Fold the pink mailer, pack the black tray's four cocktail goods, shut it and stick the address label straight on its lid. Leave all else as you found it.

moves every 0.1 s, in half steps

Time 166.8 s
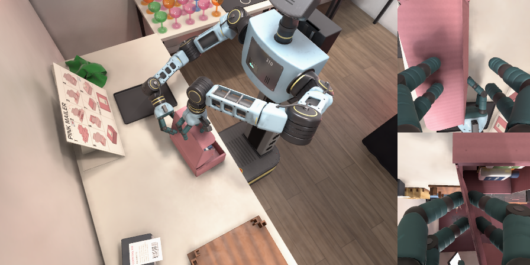C560 R478737386547550427584501554000t518495628i519511628m481521628r481501627e494716491 L498706370489599493416487447056t519537631i519465631m481465631r481537631e573643341

L482544487509500484500i500494501m500494501
L487532490
Lm500499500
Rr500513493 Lm500501500
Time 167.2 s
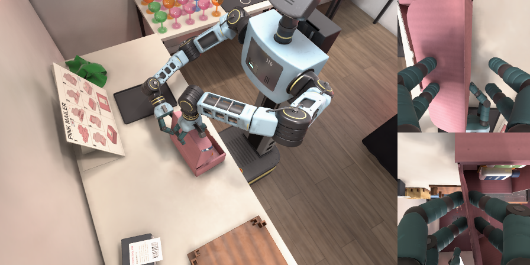C560 R478736386547550427584501554000t518495628i519511628m481519627r481499628e494716491 L496711369496600497416495447060t519537631i519460631m481460631r481537631e569647342

L501504498i500499500m500502500
Li500501500
Lm500502500
R504498502t500510495i500485492m500486494r500507496
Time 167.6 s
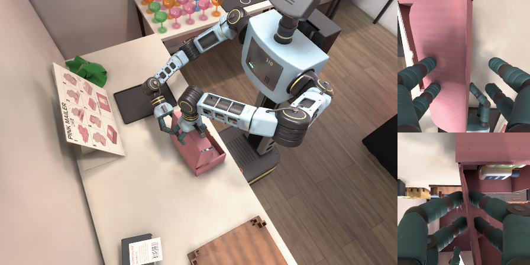C560 R478736386547550427584501554000t518495628i519511628m481519627r481499628e494716491 L496711369496600498416495447060t519537631i519460631m481462631r481537631e569647342

R506502505t499500500i500499500m500501500r500501500 Li500502500
R507504508t500498500i500502500m500502500r500498500
R508504510t500496500i500503500m500504500r500496500 Li500502500m500502500
R508506512t501486501i500511501m500512502r500482501 Li500503500
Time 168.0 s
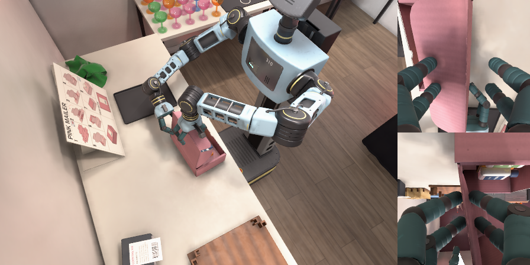C560 R479737387547549427584500554006t518491629i519514629m481522628r481495629e494716492 L496711369496600498416495447060t519537631i519461631m481462631r481537631e569647342

R507506514502498501500t501472502i500526502m500528503r500464501
R497504521t501467500i500521501m500532501r500465500 Li500503500
R486502531t500482501i500514501m500529499r500480501
R474502547t500496500r500494500 Lm500501501
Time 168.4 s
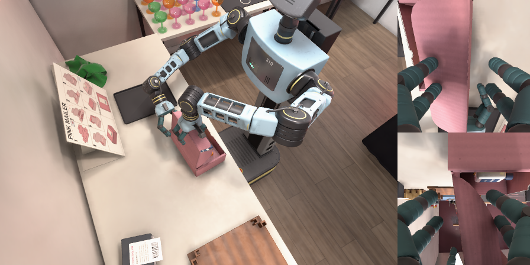C560 R479737389547550427584500555056t519462630i519534631m481548631r481465630e494716494 L496711369496600498416495447058t519537631i519462631m481463631r481537631e569647342

R465502561t500503501m500500501
R458502573m500492501
R452502581m500488501 Li500502500
R472504580510500507500m500488501r500501501
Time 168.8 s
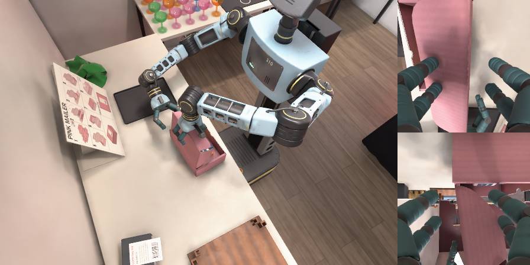C560 R472738400547550427584500554058t519463631i519537631m481551631r481462630e494715500 L496711369496600498416495447058t519537631i519463631m481464631r481537631e569647342

R517510569527500517500m500489501 Li500502500
R563516555546500530500m500489500
R590522543560498538500
R592526524564498542500e486476507 Lm500499500
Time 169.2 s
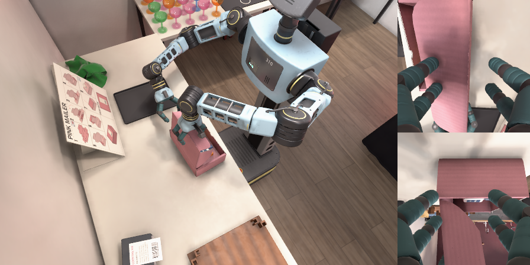C560 R477741411539569439584500554058t519463631i519537631m481539631r481463631e494711510 L496711369496600498416495447057t519537631i519463631m481464631r481537631e569647342

R575528499563500540500 Lm500499500
R551530486549500533500 L515516507500498500500
R527526484530500520500 L540540523501498498500
R513522491515500511500 L560560538502496496500m500499500
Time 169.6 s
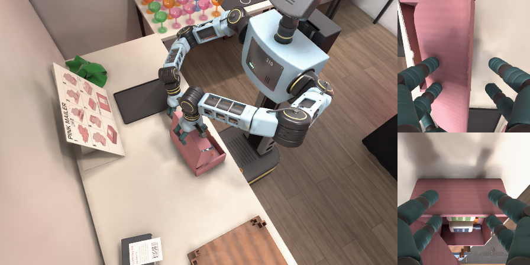C560 R487746411525589462584500554058t519463631i519537631m481537631r481463631e491709505 L497713370496600498416495446057t519537631i519464631m481464631r481537631e569648341

L566572543
L560578538i500501501
Rm500501501 L550580530
L542578524494500508500
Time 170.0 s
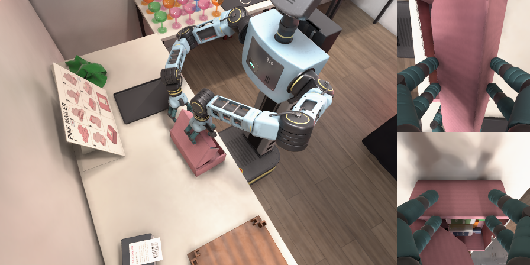C560 R487746411523590463584501554058t519463631i519537631m481536630r481462631e491709504 L507724377497600498417496445060t519538631i519462632m481461631r481538631e571650339

L537574521486500522500i500503500r500498500
L534566518478500534500t500494499i500510498m500509499r500491499e501486507
L530560516474500543500i500512498m500512499r500490499
Rm500502501 L525550513
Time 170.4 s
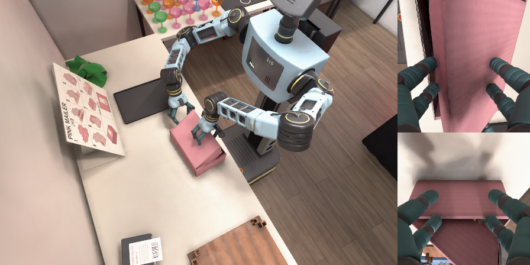C560 R487746411523590463584501554058t519463631i519537631m481536631r481462631e491709504 L512735380482598487419478446059t518537631i519462631m481461631r481537631e572649339

L519538511498502505500t500495500
L515526507514502478500m500509499
L509520504526502461500i500507500
Rm500502502 L507518503528500458500m500505500
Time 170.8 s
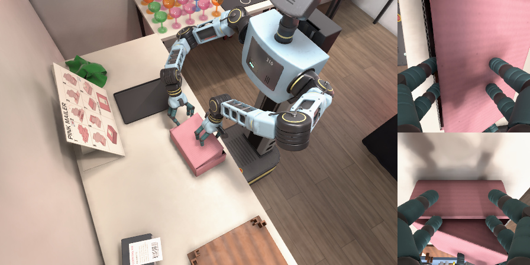C560 R487746410523590463584501554058t519463631i519537631m481537631r481463631e491709504 L515740381484598489418481446055t518537631i519466631m481465631r481537631e571650339

L505518502526500461500r500492500
L504518502520500470500t500497500i500504500m500503500r500494500
L501518498516500479500t500498500i500504499m500503499r500496500
Rm500503501 L499514497i500502499m500502499r500498500
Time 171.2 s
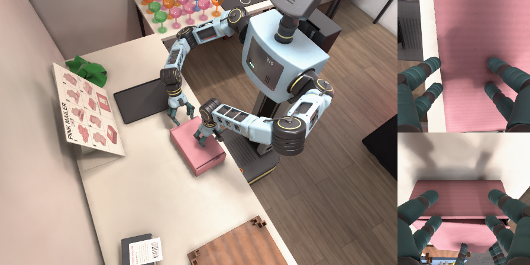C560 R487746411523590464584500555058t519463631i519537631m481536631r481463631e491709504 L516742382501600501416502445053t518535631i519466631m481465631r481535631e569656338

L499508497505500494500m500501500r500499500
Lm500499500
L501502498i500498500
Lr500501500
hold
